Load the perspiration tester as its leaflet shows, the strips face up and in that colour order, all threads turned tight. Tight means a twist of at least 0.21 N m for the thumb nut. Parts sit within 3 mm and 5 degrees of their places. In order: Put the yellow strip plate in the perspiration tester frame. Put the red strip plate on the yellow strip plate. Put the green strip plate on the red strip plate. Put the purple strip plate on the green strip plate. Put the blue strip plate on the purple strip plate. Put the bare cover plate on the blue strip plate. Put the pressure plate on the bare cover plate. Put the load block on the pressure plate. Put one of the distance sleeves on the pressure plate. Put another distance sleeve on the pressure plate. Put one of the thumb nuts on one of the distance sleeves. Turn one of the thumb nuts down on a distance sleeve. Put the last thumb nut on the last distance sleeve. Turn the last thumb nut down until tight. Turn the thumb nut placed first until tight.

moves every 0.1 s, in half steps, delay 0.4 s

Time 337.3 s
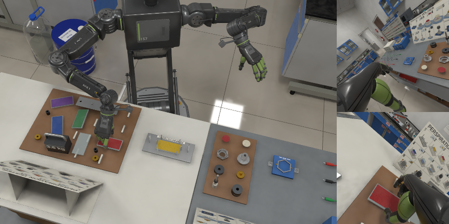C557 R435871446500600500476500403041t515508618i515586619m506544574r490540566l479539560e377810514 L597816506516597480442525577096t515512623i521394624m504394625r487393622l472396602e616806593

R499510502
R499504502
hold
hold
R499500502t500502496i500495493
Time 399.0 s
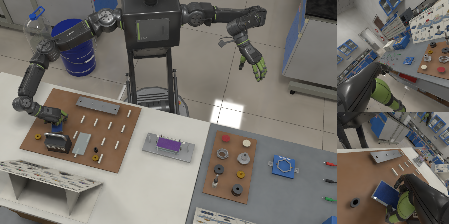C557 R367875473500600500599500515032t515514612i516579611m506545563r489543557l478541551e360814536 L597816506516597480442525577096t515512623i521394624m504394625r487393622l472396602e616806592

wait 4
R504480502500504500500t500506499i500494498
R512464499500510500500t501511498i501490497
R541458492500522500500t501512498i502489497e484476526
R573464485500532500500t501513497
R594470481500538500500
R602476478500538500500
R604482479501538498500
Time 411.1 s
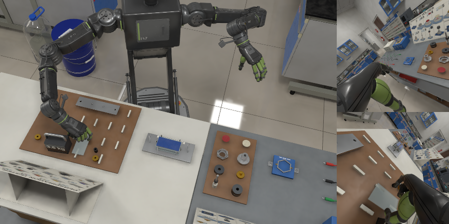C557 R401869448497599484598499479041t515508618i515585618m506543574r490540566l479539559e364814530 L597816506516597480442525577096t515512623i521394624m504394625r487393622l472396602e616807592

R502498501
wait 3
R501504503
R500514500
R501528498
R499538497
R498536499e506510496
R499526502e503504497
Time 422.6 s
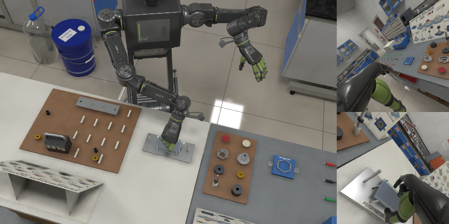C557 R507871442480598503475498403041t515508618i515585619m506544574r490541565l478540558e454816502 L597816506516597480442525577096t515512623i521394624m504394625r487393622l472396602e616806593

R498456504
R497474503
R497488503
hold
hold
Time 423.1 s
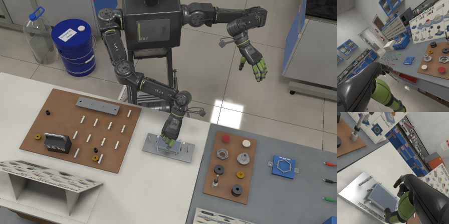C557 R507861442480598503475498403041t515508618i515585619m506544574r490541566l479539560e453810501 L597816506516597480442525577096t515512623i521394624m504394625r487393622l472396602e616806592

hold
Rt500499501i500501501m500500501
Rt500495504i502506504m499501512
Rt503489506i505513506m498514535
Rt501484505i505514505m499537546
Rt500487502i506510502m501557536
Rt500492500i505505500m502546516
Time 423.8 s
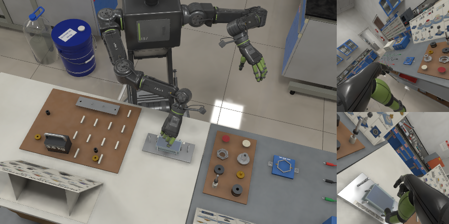C557 R507858442480598503475498403041t515508618i515586619m506544574r490541566l479539560e453809501 L597816506516597480442525577096t515512623i521394624m504394625r487393622l472396602e616806592

Rt499496499i503504499m501528502
hold
hold
hold
B501503500
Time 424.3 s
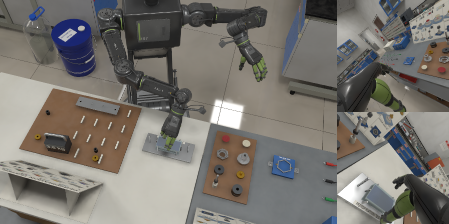C557 R507858442480598503475498403094t516490624i522603625m506596626r490541566l479539560e453809501 L597816506516597480442525577096t515512623i521394624m504394625r487393622l472396602e616806592

B504511500
B508522500
B512533501
B516542501
B518548501
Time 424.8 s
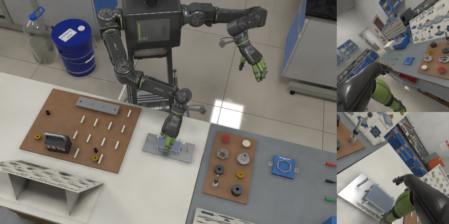C557 R507858442480598503475498403096t515488623i523606624m506606625r490541566l479539560e454809500 L597816506516597480442525577096t515512623i521394624m504394625r487393622l472396602e616806592

B519551501
B519552501
B519549500
B516543500
B513535501
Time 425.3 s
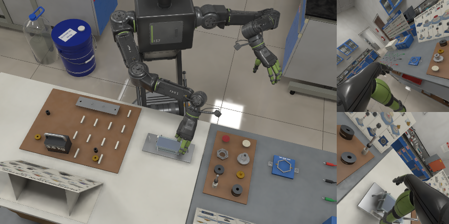C557 R527858438480598503475498403096t515488623i523606624m506606625r490541566l479539560e473809496 L617816501516597480442525577096t515512623i521394624m504394625r487393622l472396602e635807588

B509525501
B505514500
hold
hold
hold
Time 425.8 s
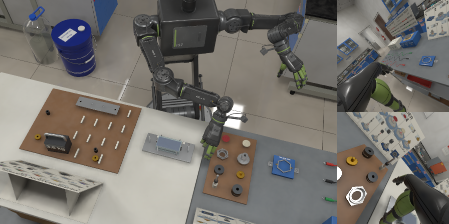C557 R553858432480598503476498403096t515488623i523606624m506606625r490541566l479539560e498809490 L643816496515597480441525577096t515512623i521394624m504394625r487393622l472396602e660806583

hold
hold
hold
R497498501
hold
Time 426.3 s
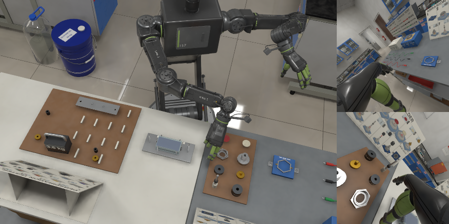C557 R555858431480598503475498403096t515488623i523606624m506606625r490541566l479539560e501809489 L645815495516597480442526577096t515512623i521394624m504394625r487393622l472396602e664805582

hold
hold
R497484503t500512501i500488501m500488500
R489470506
R455466512499500497500t500514501i500487500m500488500e442478482
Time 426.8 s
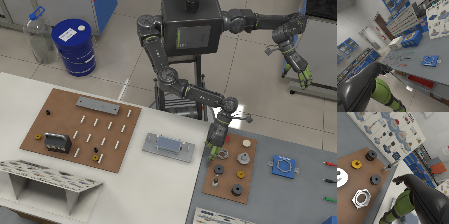C557 R556858431480598503476498403096t515488623i523606624m506606625r490541566l479539560e502809489 L646816495516597480441525577096t515512623i521394624m504394625r487393622l472396602e664806582

R420476521500500496500t500503500i501500500m500498500e403482476
R396490525500500496500t500513501i500494501m500493500r500500499l500500499e381492481
R390502529500500496500t500504500i500495500m500495500r500500501l500501500e379500491
R389506531i500497500l500501500
R391504532502502496500i500502499r500500501
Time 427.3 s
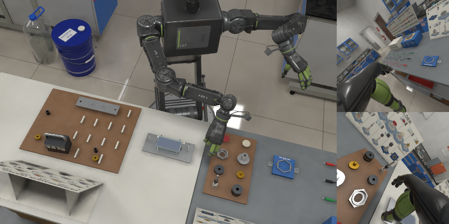C557 R553853432481598502476498403078t515500624i523593625m506594625r490541566l479539560e496806487 L646816495515597480441525577096t515512623i521394624m504394625r487393622l472396602e664806582

R392504530t500510500i500497500m500494500r500500498l500500499
R390506529502500496500t499500500i500501500m501500500r500499500l500499500
R390506529500500496500i500499500e393502537
R391504532r500500501
R393504537501500498500t500497500i500499500m500501500
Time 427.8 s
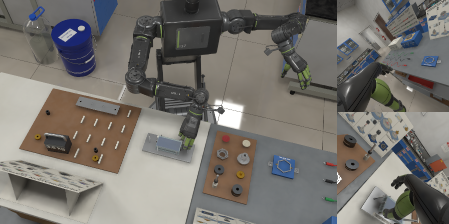C557 R525853439484599502475498403067t515506625i524589626m506588625r490541566l479540560e464806485 L646816495516597480441526577096t515512623i521394624m504394625r487393622l472396602e664806582

R396506541502500496500
R397504543500502496500
R399506549500502496500
R400504551500500496500
R403504555
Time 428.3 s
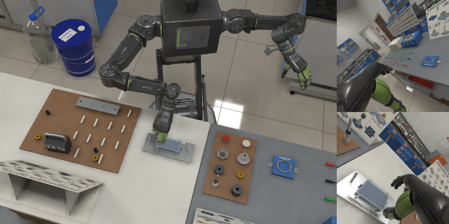C557 R496855446488599501475498403066t515507625i524588625m507588625r490540566l479539560e435808496 L646816495516597480441525577096t515512623i521394624m504394625r487393622l472396602e664807582

R404504557501500498500
R406506561500500496500
R409506564
R412504568500502496500
R414504569
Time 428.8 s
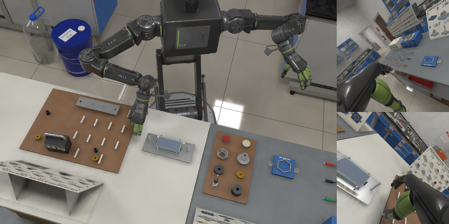C557 R470856459491600501475499403067t515506625i524588626m507588625r490540566l479539560e411807519 L646816495516597480441525577096t515512623i521394624m504394625r487393622l472396602e664807582

R416504569500500496500
R416504569
R415504571500500496500e509466634
R416506569e520470625
R417508568500502496500e528470612
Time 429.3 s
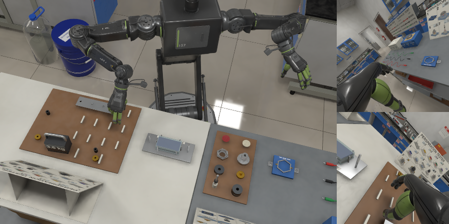C557 R445858475495600501474499403067t515506625i524588626m507588625r490540566l479539560e397801551 L645816495516597480441525577096t515512623i521394624m504394625r487393622l472396602e664807582

R424518562
R436526548499500497500
R463530527
R487526509
R498516499
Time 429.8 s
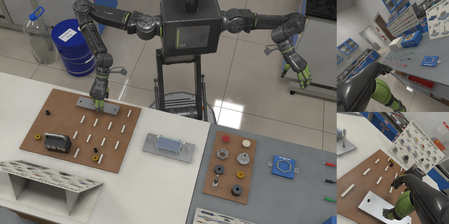C557 R423860494499600501474500403067t515506625i524588626m507588625r490540566l479539560e400791586 L645816495516597480441526577096t515512623i521394624m504394625r487393622l472396602e664807582

R501506498
hold
hold
hold
hold
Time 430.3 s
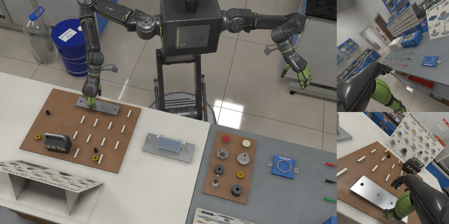C557 R414866501500600500474500403067t515506625i524588626m507588625r490540566l479539560e403789593 L645816495516597480441526577096t515512623i521394624m504394625r487393622l472396602e664807581

hold
R502500496
R502500495
hold
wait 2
R500506500
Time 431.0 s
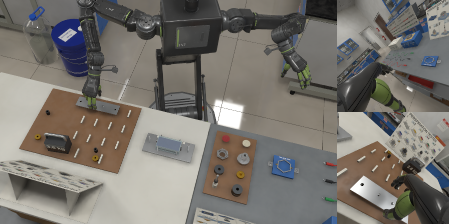C557 R414867500500600500474500403067t515506625i524588626m507588625r490540566l479539560e403789593 L645816495516597480441526577096t515512623i521394624m504394625r487393622l472396602e664807581

R500516500
R500530500
R503538499501500498500
R503536499
R500526500
R500516500
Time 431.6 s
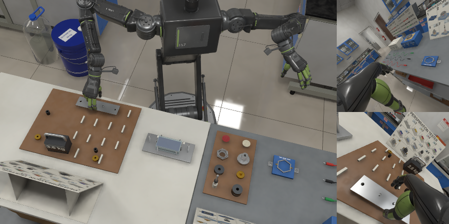C557 R414869500500600500474500403067t515506625i524588626m507588625r490540566l479539560e402790592 L645816495516597480441526577096t515512623i521394624m504394625r487393622l472396602e664807581

R500510500
hold
hold
R501500498
hold
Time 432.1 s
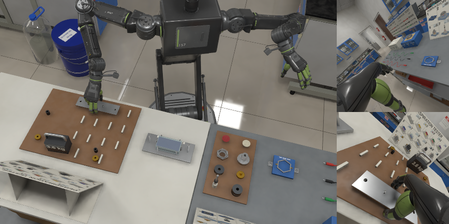C557 R414877501501600501474501403067t515506625i524588626m507588625r490540566l479539560e401792589 L645816495516597480441526577096t515512623i521394624m504394625r487393622l472396602e664807581

Rt500503500i500496500m500495500
hold
R500498500t500503500i500496500m500495500
Rt500503500i500495500m500495500
Rt500503500m500495500
Rt500503500i500495500m500495500
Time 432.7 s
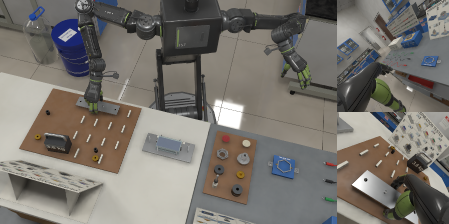C557 R414877500501600501474501403061t515508625i524585626m507584625r490540566l479539560e401793589 L645816495516597480441526577096t515512623i521394624m504394625r487393622l472396602e664807581

Rt500499500i500499500m500499500
Rt501515498i499493499m499493498r500500498l500501499
Rt502532494i499485498m499485496r500500497l501500497
Rt504543488i498479496m499479494r500500497l501500497
Rr500500497l501501497
Rt504543487i498476495m500476493r500500497l501501497
Rr500500497
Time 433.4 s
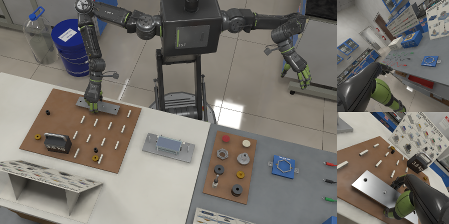C557 R414877500501600500474501403054t515510625i524580626m506580625r490540566l478539559e401793589 L645816495516597480441526577096t515512623i521394624m504394625r487393622l472396602e664807581

Rr500500497l500500498
R500496500
Rr500501497l500500498
R500492500
R501488498
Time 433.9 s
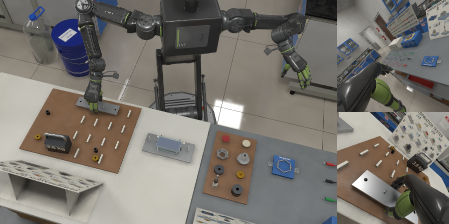C557 R414877500501600500474501403051t515513625i523579625m507579625r490540561l479540555e401793589 L645816495516597480441526577096t515512623i521394624m504394625r487393622l472396602e664807581

R501482498i498477495r499501499l500501499
R503476499
R503472499e505496513
R504466500r500501499l500501499
R503464499
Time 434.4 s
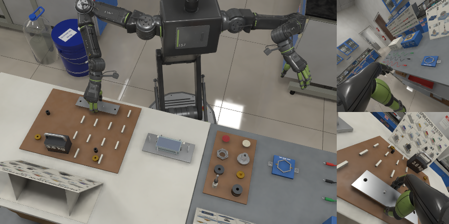C557 R414877500501600501474501403051t515512625i524579625m507579626r490541557l479540552e401792589 L645816495516597480441526577096t515512623i521394624m504394625r487393622l472396602e664807581

R502466501
R503470499
R503478499
hold
hold
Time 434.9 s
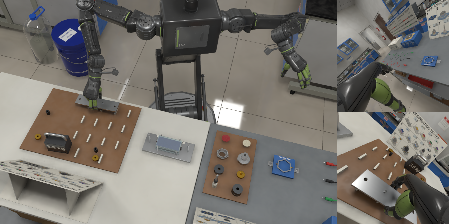C557 R414871500501600501474501403051t515512625i524579625m507579626r490542556l478542551e402791592 L645816495516597480441526577096t515512623i521394624m504394625r487393622l472396602e664806582

hold
hold
R500480500
R503464497
R512446488
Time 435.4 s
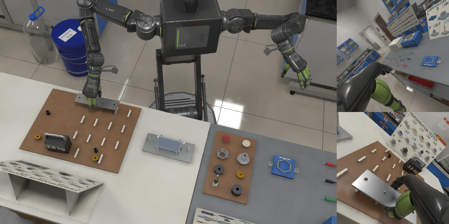C557 R414867500501600501474501403051t515512625i524579625m507579626r490542556l478542551e403789592 L645816495516597480441526577096t515512623i521394624m504394625r487393622l472396602e664807582

R524434476
R540444455
R552464438501500503500e472530426
R560478426
R559484424
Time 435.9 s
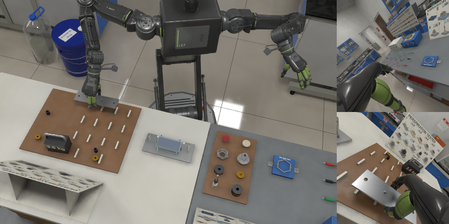C557 R415862499501600500474501403051t515512625i524579625m507579626r490542556l478542551e403787593 L645816495516597480441526577096t515512623i521394624m504394625r487393622l472396602e664807582

R560490426
R563490430
R566488431
R569486435499500502500
R572486438
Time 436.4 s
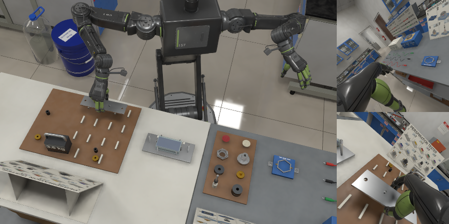C557 R428854483500600501474501403051t515512625i524579625m507579626r490542556l478542551e397793574 L645816495516597480441526577096t515512623i521394624m504394625r487393622l472396602e664807582

R575486442
R579486448
R583488452
R584488459499500502500e550514404
R585486464
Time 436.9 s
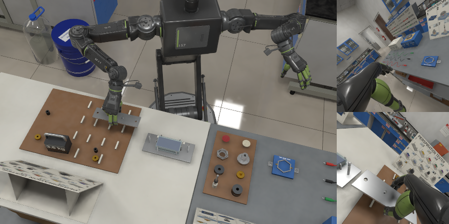C557 R448852464499600501474501403051t515512625i524579625m507579626r490542556l478542551e401804539 L645816495516597480441525577096t515512623i521394624m504394625r487393622l472396602e664807582

R587486467
R590486471
R592488476500500500500
R591488478
R591488478499500502500
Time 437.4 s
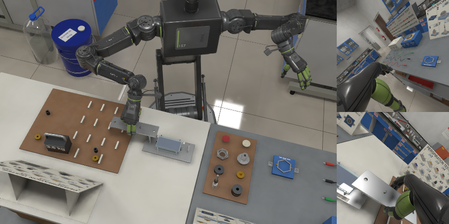C557 R468851452498600501474501404051t515512625i524579625m507579626r490542556l478542551e411808519 L645816495516597480441525577096t515512623i521394624m504394625r487393622l472396602e664807582

R589490479e578498443
R579502481e571502455
R561516486500500500500e556506468
R534522493e534508483
R509516500
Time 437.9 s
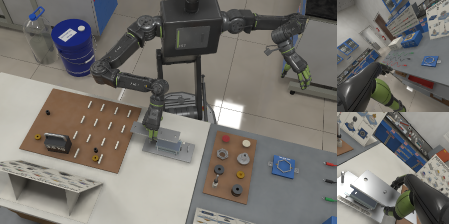C557 R492850445497600502474501404051t515512625i524579625m507579626r490542556l478542551e430811500 L646816495516597480441525577096t515512623i521394624m504394625r487393622l472396602e664807582

R497506503
hold
R497492501
hold
hold
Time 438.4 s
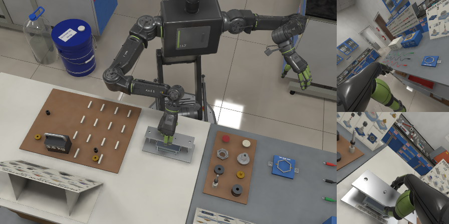C557 R506855442497600502474501404051t515512625i524579625m507579626r490542556l478542551e442812493 L646816495516597480441525577096t515512623i521394624m504394625r487393622l472396602e664807582

hold
hold
hold
hold
R498492505
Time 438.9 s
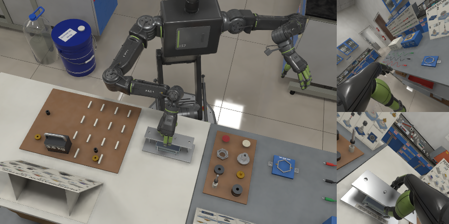C557 R506855442497600502474501404051t515512625i524579625m507579626r490542556l478542551e442813493 L646816495516597480441525577096t515512623i521394624m504394625r487393622l472396602e664807582

hold
R496492505
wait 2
R499496502500502500500
R499500502
R498500504
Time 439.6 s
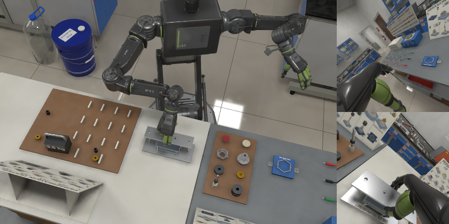C557 R506855442497600502474501404051t515512625i524579625m507579626r490542556l478542551e441813493 L646816495516597480441525577096t515512623i521394624m504394625r487393622l472396602e664807582

R497500503
R497502503
R497506501
R499508502
R499508502
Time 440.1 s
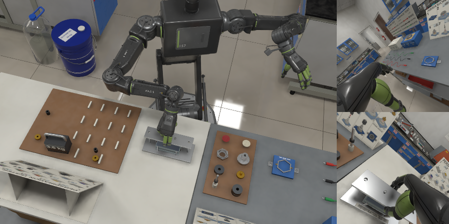C557 R506856442497600502473501404051t515512625i524579625m507579626r490542556l478542551e441813493 L646816495516597480441525577096t515512623i521394624m504394625r487393622l472396602e664807582

R498504504
R497498503
hold
R499494502
hold
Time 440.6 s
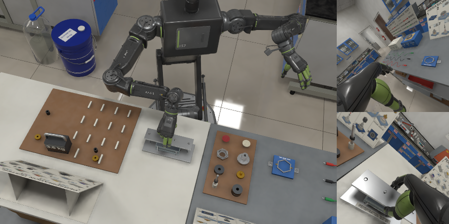C557 R506860442497600502473501404051t515512625i524579625m507579626r490542556l478542551e441815494 L646816495516597480441525577096t515512623i521394624m504394625r487393622l472396602e664807582

hold
hold
R497496501
R497502501
R497512503
R498518504
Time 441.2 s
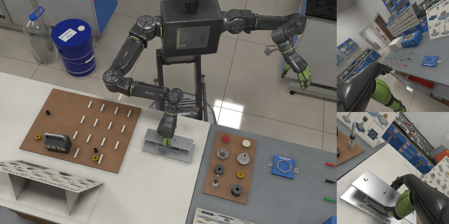C557 R506860442497600502473501404051t515512625i524579625m507579626r490542556l478542551e441815494 L646816495516597480441525577096t515512623i521394624m504394625r487393622l472396602e664807582

R498522504
R499522502
R497514501
R498506504
R498498504
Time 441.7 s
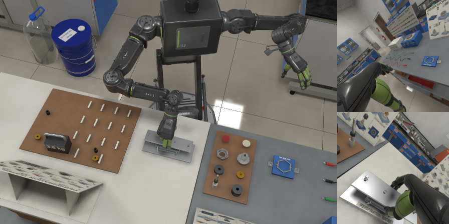C557 R506865442497600502473501404051t516512625i524579625m507579626r490542556l478542551e441817494 L646816495516597480441525577096t515512623i521394624m504394625r487393622l472396602e664807582

R498498504
hold
hold
R498502504t501523496i499489499m499488497
Rt501500500i500499500m500499500
Rt500498500i500502500m500502500
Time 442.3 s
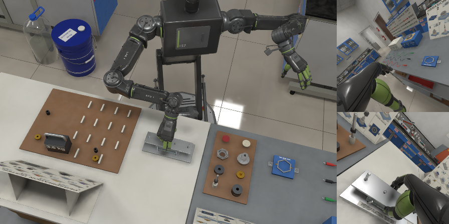C557 R506868442497600502473501404051t516512625i524579625m507579626r490542556l478542551e441819495 L646816495516597480441525577096t515512623i521394624m504394625r487393622l472396602e664807582

Rt500496500i500504500m500504500
Rt500490499i500510500m500510500r500499502l500499501
R497500501t500492499i500512499m499511499r500497503l501497503
Rt500497500i500505500m499505500r500499506l501498505
Rt500502500i500499500m499499500r500499504
Rm500497500r500500503l500500502
Rt500502500r500500502l500500503
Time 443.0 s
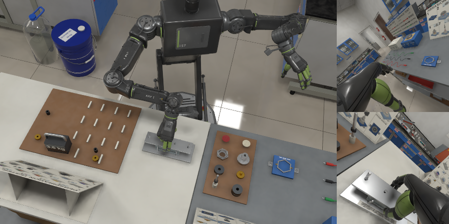C557 R506869443497600502473501404062t515507625i524584626m507584626r490542556l478542551e441820495 L646816495516597480441525577096t515512623i521394624m504394625r487393622l472396602e664807582

R497496501r500500502
Rr500500502l500500503
R499494502r500500502
R499494502r500500502
R499492502
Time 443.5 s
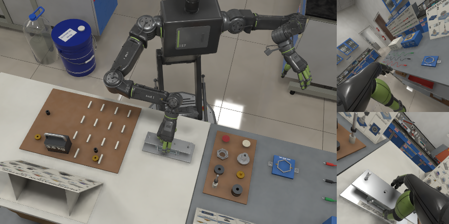C557 R506869442497600502473501404068t515505624i524589625m506588625r490540562l478539556e441820495 L646816495516597480441525577096t515512623i521394624m504394625r487393622l472396602e664807582

R497488501
R497488501
R497492503
hold
hold
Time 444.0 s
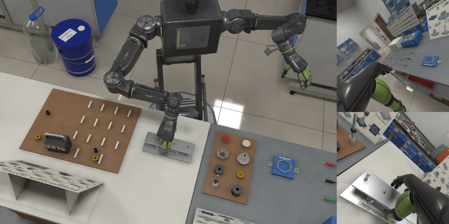C557 R506868442497600502473501404068t515505624i524588625m506588625r490540566l478539559e441819495 L646816495516597480441525577096t515512623i521394624m504394625r487393622l472396602e664807582

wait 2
Rt500496501i499505501m500503501r500499505l501499501
Rt500490501i498509501m499509501r499502527l502497513
Rt500486499i497514499m498514500r497528551l499509538
Rt500488498m498514499r497560548l493541547
Ri499507498m499510499r499558527l491562529
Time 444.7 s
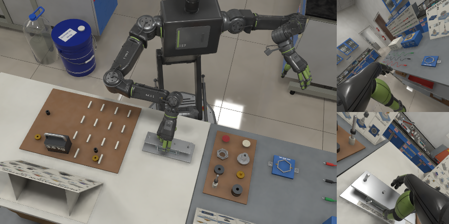C557 R506866443497600502473501404068t515505624i524589626m506588625r490540566l478539559e441819495 L646816495516597480441525577096t515512623i521394624m504394625r487393622l472396602e664807582

Rt500496499r500534506l494554505
Rr500515498l498529493
Rr500509498l501510495
R499490502t500511501i500485501m500488500r500492498l501490504
R497476501i500484501r500489500l501490505e499484497
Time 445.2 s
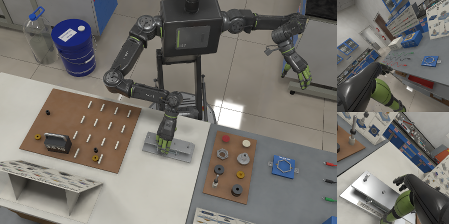C557 R506866443497600502473501404096t515488623i521605625m504606625r488595623l472586609e441819495 L646816495516597480441525577096t515512623i521394624m504394625r487393622l472396602e664807582

R487456500500498500500t500514501i500487500m500488500r500489500l500489504e489472500
R466436502t500512500i500489500m499488500r500488500l500487501
R440436501500498500500t500513500i500488500m499488500r500489500
R415454503499496497500t500513500i500488500m500488500r500488500l500493499
R397474504t500512500i500490500m500488500r500488500
